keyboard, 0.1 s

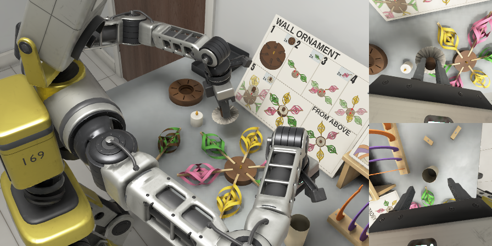R 252 830 590, 22 98 -1, -76 17 -62, 84. L 118 862 941, 19 98 3, 22 -1 -97, 25. Base. Camera 974, 0 70 72, 100 0 0

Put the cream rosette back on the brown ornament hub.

R> d3 f3 s15 l2 L> d4 f6 s14 k1 j3 x24
